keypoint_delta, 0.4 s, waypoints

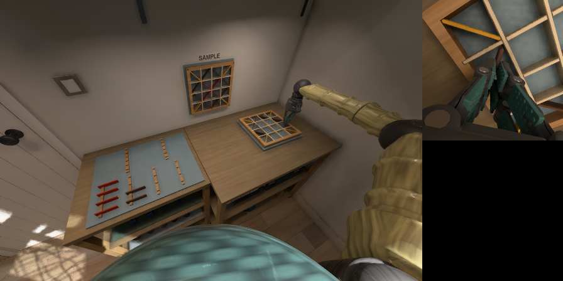R 513 579 784, -2 100 0, -93 -2 37, 5. Base. Camera 1455, 0 70 71, 100 0 0

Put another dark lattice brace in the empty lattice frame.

R498500500494499502504499498 B500500500
